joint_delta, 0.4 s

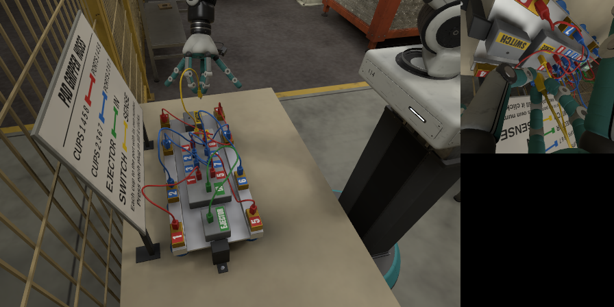R joints 33 46 84 36 66 -124, 617 -195 198, 15 55 -83, 27 78 56, 17, tips 0 -15 147, 112 -37 130, 11 13 147, -11 13 147, -112 -36 130. Torso joints 806. Base. Camera 695 518 668, -16 -67 -73, -97 22 1

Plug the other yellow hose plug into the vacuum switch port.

R495610379517518478498t500500500i500500500m475496489r525495488l498499498 B500500500
